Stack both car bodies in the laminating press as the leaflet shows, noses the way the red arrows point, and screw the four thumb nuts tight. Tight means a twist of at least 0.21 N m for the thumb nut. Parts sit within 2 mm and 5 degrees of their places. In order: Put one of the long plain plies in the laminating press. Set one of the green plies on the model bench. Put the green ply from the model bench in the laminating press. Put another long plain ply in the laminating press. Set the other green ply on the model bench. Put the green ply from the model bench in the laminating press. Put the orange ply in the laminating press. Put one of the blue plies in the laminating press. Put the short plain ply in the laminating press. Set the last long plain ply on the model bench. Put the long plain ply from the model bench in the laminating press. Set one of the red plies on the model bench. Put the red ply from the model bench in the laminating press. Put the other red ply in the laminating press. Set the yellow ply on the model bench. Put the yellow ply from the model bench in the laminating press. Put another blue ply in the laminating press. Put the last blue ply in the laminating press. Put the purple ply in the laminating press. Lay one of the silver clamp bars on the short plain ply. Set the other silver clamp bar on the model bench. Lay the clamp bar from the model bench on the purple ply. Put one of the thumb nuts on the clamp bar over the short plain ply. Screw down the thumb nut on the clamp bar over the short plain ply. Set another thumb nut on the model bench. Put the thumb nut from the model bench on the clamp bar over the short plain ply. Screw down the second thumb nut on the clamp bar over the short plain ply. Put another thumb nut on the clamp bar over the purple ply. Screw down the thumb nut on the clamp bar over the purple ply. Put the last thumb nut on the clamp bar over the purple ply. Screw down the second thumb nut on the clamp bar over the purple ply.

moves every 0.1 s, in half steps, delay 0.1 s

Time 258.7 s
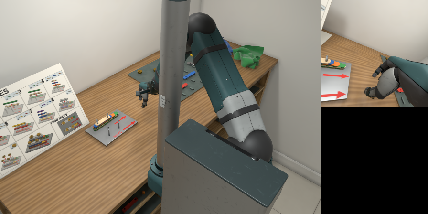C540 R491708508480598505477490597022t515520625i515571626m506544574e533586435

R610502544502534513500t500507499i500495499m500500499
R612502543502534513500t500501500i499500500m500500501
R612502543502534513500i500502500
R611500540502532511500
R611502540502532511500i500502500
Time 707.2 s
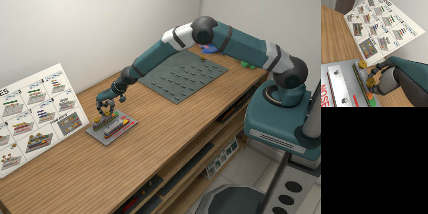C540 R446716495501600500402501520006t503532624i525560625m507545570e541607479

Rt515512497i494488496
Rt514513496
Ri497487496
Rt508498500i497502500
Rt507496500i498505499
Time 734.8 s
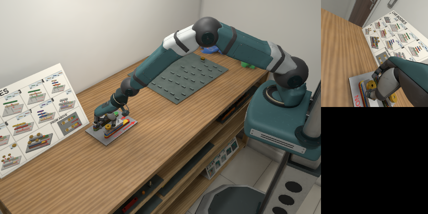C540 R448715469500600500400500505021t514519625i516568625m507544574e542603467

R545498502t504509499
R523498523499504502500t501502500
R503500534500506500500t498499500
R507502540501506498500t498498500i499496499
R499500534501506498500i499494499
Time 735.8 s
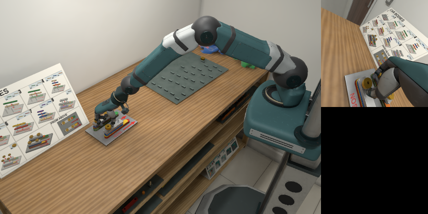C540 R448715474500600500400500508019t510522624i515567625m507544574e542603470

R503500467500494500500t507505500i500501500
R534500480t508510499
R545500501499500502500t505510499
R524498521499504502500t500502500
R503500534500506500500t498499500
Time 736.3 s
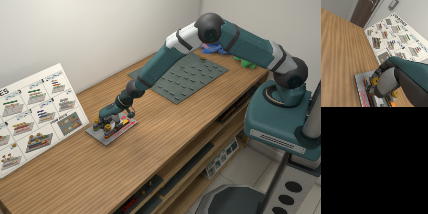C540 R453715469499600500400499506016t518527624i516572626m507544574e543599468

R506502542499508497500
R498500536i499494499
R467500523500504500500t499499500i500493499
R454500500500500500500
R479502478500496500500i501500500
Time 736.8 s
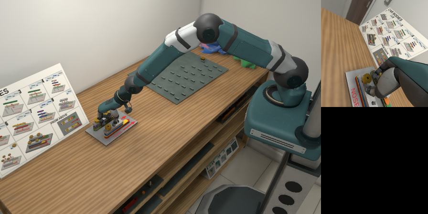C540 R448715476500600500400500510016t514524624i515567625m507544574e542603470

R498498464500494500500i500501500
R495498461500494500500t505503500
R503500467499494502500t507506500
R534500480t508509499
R545498502500500500500t505509499
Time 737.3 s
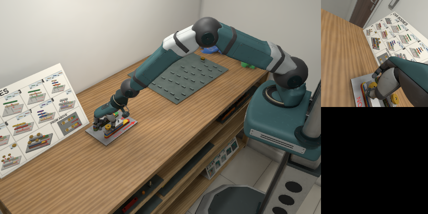C540 R450716468500600500400500505017t516524624i515568625m507544574e542601467

R523498523500504500500t500502500
R502502536500506500500t498499500i500499500
R508502542500508500500
R507500535t498498500i499494499
R490500519i500493499
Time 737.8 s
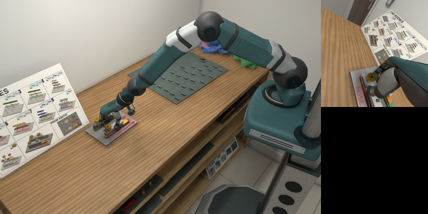C540 R454715475499600500400499509017t516525624i515572626m507544574e544599470

R478500506
R484500502i500499500
Ri500501500
hold
R500500500
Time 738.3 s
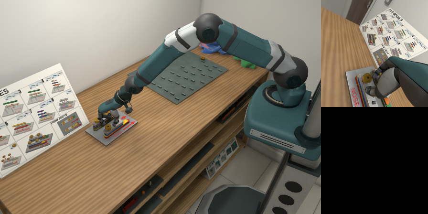C540 R451715476499600500400499509016t515525624i515568625m507544574e543601471

R491500501
R478500501
R477500493
R492500477500496500500
R501500466500494500500
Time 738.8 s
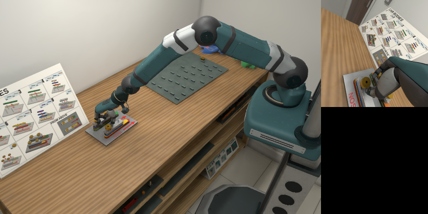C540 R447715475500600500400500509018t512523624i515568625m507544574e542603470

R495500459500494500500t505502500
R504500465t508505500
R535500480500498500500t509509500
R545500502500500500500t505509499
R523498523500504500500t500502500
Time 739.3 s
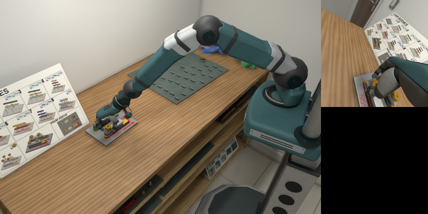C540 R452715468500600500400500505016t517525624i515568625m507544574e542601467

R502500536500506500500t498499500
R508502542500508500500
R499500539t498499500i499494499
R467498523i500493499
R453500498i500496500
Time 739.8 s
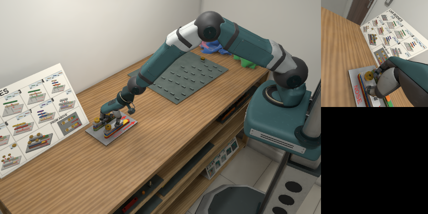C540 R453715476499600500400499509016t515525624i515569625m507544574e543599470

R477502477498496499500i500500501
R499500467500494500500i500501500
R495498461500494500500t505503500
R503500467500496500500t507505500
R533500479t508509499
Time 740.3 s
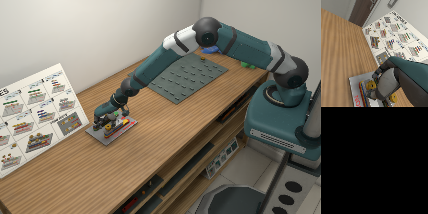C540 R448715469500600500400500505022t513519625i515568625m507544574e542603467

R545500501t505509499
R523498523499504502500t501502500
R502500536500506500500t498499500
R508502542501508498500
R498500536i500494500
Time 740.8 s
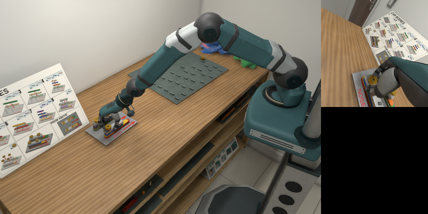C540 R453715472499600500400499508017t516526624i515573626m507544574e543599468

R467500523500504500500
R455500498500500500500
R479502478500496500500i500500499
R497498466500494500500t501500500
R493498460500494500500t505503500i500501500
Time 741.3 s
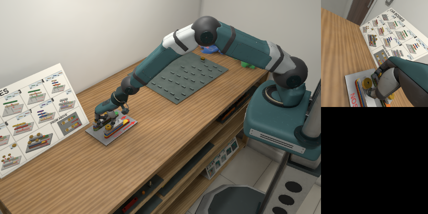C540 R448715473500600500400500507020t510521624i515568625m507544574e542603469

R503500467499496502500t507505500
R534500480499498502500t508509500
R545498501t505509499
R523498523500504500500t500502500
R503500534500506500500t498499500
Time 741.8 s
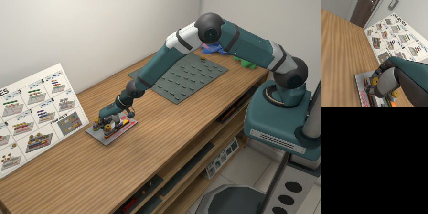C540 R453715468499600500400499505016t518526624i516572626m507544574e543599467

R509502541501506498500i499496499
R498500536501506498500i499494499
R465500522
R454500500500500500500
R479502478500496500500i500499500
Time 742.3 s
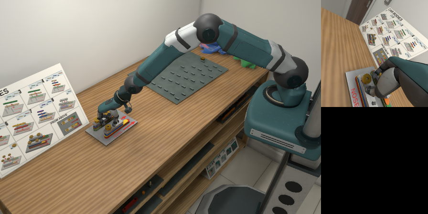C540 R449715476500600500400500510016t516525624i515568625m507544574e542601471

R499498467499494502500i500501500
R495498461499494502500
R503500467500494500500t506506500
R535500480t507509499
R545500502499502502500t504509499
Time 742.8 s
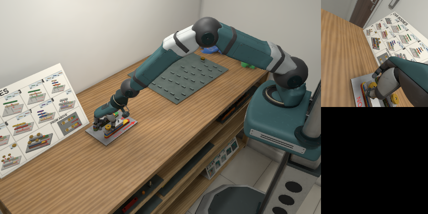C540 R449715468500600500400500505019t515522625i515569625m507544574e542603467

R521498522499504502500t500502499
R502500536500506500500t498499500
R508502542501508498500
R499500534i500494499
R465500520i500493499
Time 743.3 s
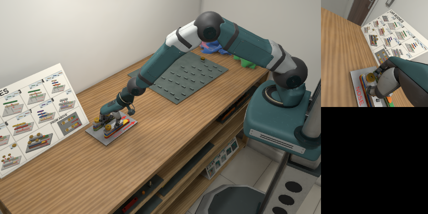C540 R454715474499600500400499509018t515526624i515573626m507544574e543599469

R454500500t500499500
R478502480500496500500i500500501
R499498467500494500500i500501500
R495498461500494500500t505503500i500501500
R503500467499496502500t507505500
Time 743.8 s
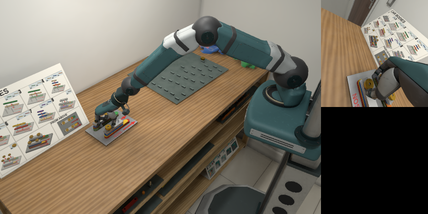C540 R448715471500600500400500506023t510518625i515568625m507544574e541603468

R535500480499498502500t507509500
R545498502t504509499
R521498522500504500500t500503500
R503500534500506500500t499499500
R508502542499508497500t498498500
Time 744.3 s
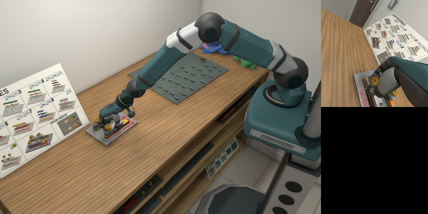C540 R453715470499600500400499506016t517527624i515573626m507544574e543599468

R507500535i500494499
R490500519i500493499
R478500506500500500500i500494499
R484500502i500499500
Ri500502500
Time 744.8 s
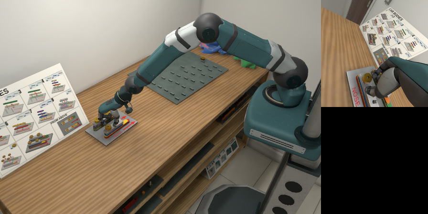C540 R451715476500600500400500510015t515525624i515567625m507544574e543601471

hold
hold
R484502502
R472504499
R484504487500498500500
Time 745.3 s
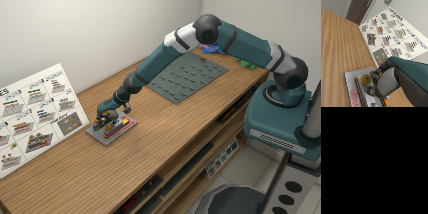C540 R449715476500600500400500510016t515525624i515569625m507544574e542602471

R502502470500494500500
R499498461499494502500
R495498461499494502500t506503500
R518500473t508507500
R544500488t507510499
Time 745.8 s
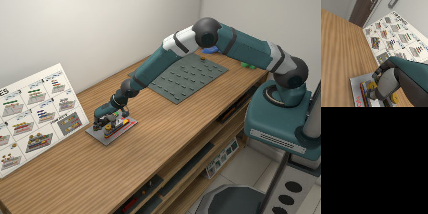C540 R448716469500600500400500505023t513519625i515569625m507544574e541603468

R537500511500502500500t503505499
R509498530500506500500t499500500
R503502540i500497500
R508502542501506498500
R485500531t499499500i500494499
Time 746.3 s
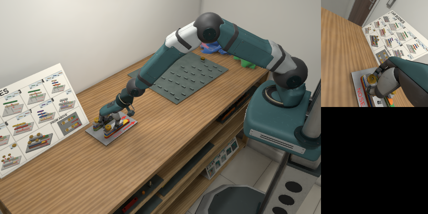C540 R453716474500600500400500508018t516525624i515573626m507544574e543599470

R454498511i500493499
R462502488500498500500i500498500
R490500472500496500500i500501500
R498498462499494502500
R495500461499494502500t506504500
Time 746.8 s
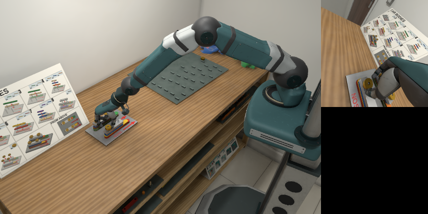C540 R448716472500600500400500507021t509520624i516568625m507544574e541603469

R519500471t508507500
R545498486t510511499
R538500514500504500500t503505499
R508500532500506500500t499500500
R503502540501506498500
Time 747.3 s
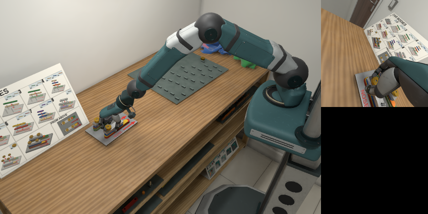C540 R453715469499600500400499506016t517527624i517571625m507544574e543599467

R507500544501506498500
R484498532500506500500t499499500i499494499
R455500514i499493500
R462502488500498500500i500498500
R492502473500494500500i500501500
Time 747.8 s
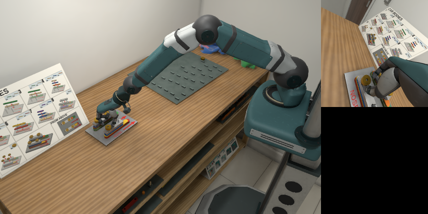C540 R448716475500600500400500509018t513522624i515568625m507544574e541603470

R507498468i500501500
R504498476500496500500t505504500
R508500492500500500500t507505500
R514500508t505507500
R513500510t504507499
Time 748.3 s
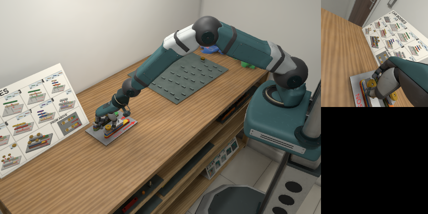C540 R450716471500600500400500507018t515523625i515569625m507544574e542602468

Rt501503500
R500500500t498499500
hold
Rt498505500i500495500
Rt499505500
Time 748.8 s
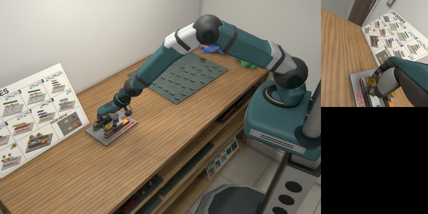C540 R451716472500600500400500507014t515526625i515568625m507544574e542601469

Rt500502500i501494500
Rt500502499i500498499
Rt501507498i501494498m500500499
Rt501513497i502490497m500500497
Rt501515496i502487496
Rm500500497
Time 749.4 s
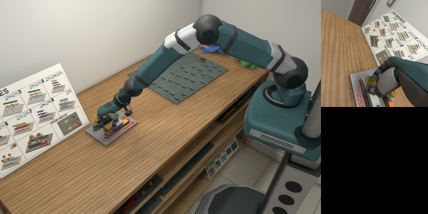C540 R451716472500600500400500507011t516528624i516564625m507544572e542601469

Rm500500497
Rm500500497
Rm500500497
hold
Rm500500497
hold
Rm500500497
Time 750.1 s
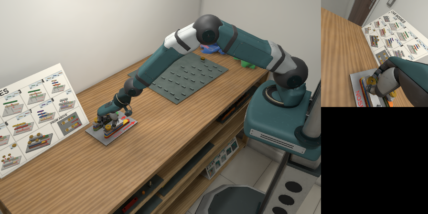C540 R451716472500600500400500507010t516529624i515564625m507544567e542601469

hold
hold
Rm500501498
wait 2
Rt501507498i501493498m500499502
Rt500496500i500504500m500499503
Rt498496500i501505500m500499504
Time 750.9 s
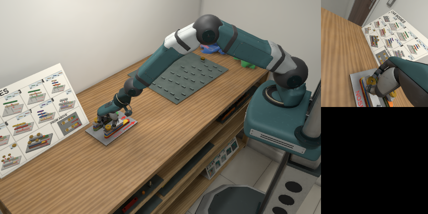C540 R451716472500600500400500507012t516527624i515565625m507544564e542601469

Rt493498500i507503500m500500503
Rt487502500i512498500
Rt486506500i514494500m500500502
Rt490508500i509493500
Rt499510500i502491499m500500502
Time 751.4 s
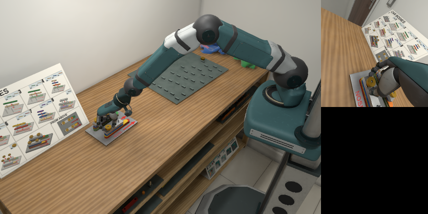C540 R451716472500600500400500507011t501528625i530564625m507544568e542601469

Rt507513499i495488497
Rt511514498i492486496
Rt512508499i493490497
Rt512508499m500500501
Rt512508498i494490496
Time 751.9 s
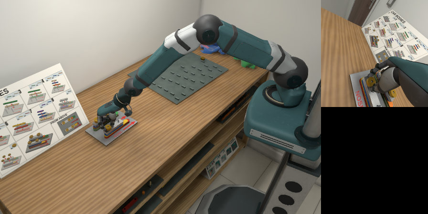C540 R451716472500600500400500507002t502534625i528559625m507544569e542601469

Rt513509497i494490495
Rt514510497i493490495
Rt515511496i494489495
Ri495488495
Rt514514496i496487496
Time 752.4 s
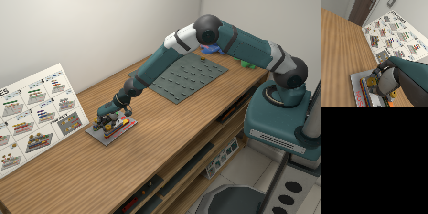C540 R450716471500600500400500507009t508530624i520563625m507544570e542601469

hold
Rt508499500i497502500
Rt507496500i499504500
Rt505496500i499505500
Rt497498500i503503500
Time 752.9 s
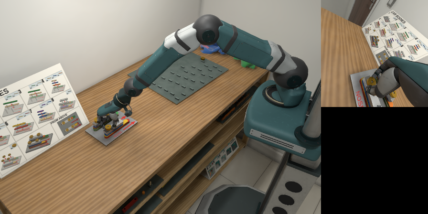C540 R451716472500600500400500507014t516526624i515567625m507544570e542601469

Rt489501500i510500500
Rt484505500i515495500
Rt486507500i513493500
Rt494509500i505491499
Rt504512499i497489497
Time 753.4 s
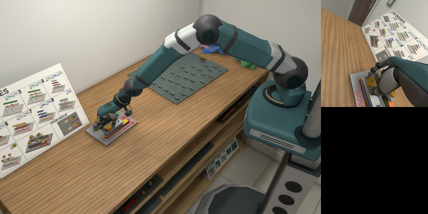C540 R451716472500600500400500507009t500529625i531563626m507544570e542601469

Rt511514498i493486496
Rt513509499
Ri494490497
Rt512508499i493490496
Rt513508498
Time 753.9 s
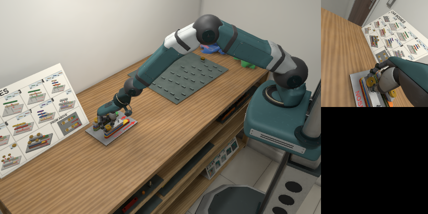C540 R450716472500600500400500507002t502534624i528559625m507544570e542601469

Rt514509497i493490495
Rt515510497i493490495
Rt516511496i493489495
Rt516512497i495488496
Rt516514496i497487496
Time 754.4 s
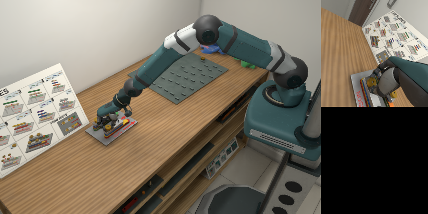C540 R450716471500600500400500507008t505530624i519563625m507544570e542601468

Rt511499500i496502500
Rt510497501i497504500
Rt509496500i498505500
Rt501498500i501503500
Rt492499500i507501500
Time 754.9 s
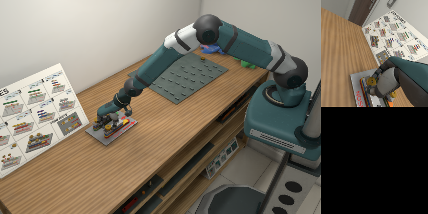C540 R451716472500600500400500507016t517525624i515568625m507544570e542601469

Rt485503500i513496500
Rt485507500i515493500
Rt491509499i509492499
Rt501511499i501490498
Rt508513499i494487497
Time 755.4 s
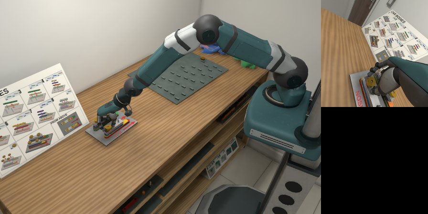C540 R451716472500600500400500507004t500533624i531560625m507544570e542601469

Rt511513499i492486496
Rt512509500i493489497
Rt512509499
Rt513509498i494489495
Rt513510497i493489495
Rt514511497i493489495
